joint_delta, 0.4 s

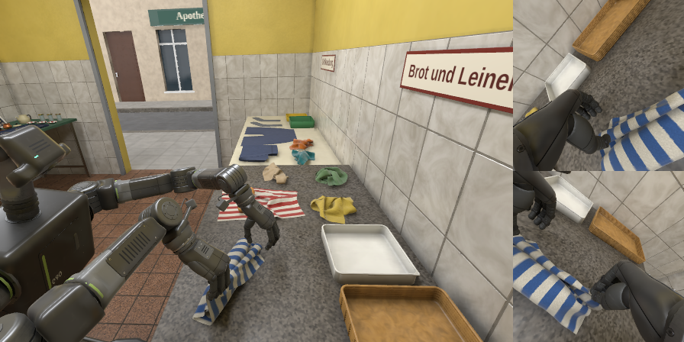R joints 122 31 -95 106 -108 91 -90, 538 -99 100, 0 0 -100, 97 -26 0, 0, tips 15 42 125, 22 50 126, 3 49 125, -13 47 122, -28 49 110. L joints 100 23 -70 74 69 -81 27, 648 82 74, -9 4 -100, -93 37 10, 45, tips 15 -17 124, 21 -76 126, 4 -77 126, -12 -76 122, -28 -78 109. Torso joints 171. Base. Camera 635 -550 604, 2 91 -41, 100 -3 -3

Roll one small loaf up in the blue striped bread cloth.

Rt505536480i496479490m502490494r500500500l500500500 L464502493514500510485480t501485498i500511499m500507499r500503500l500503500 B500500500
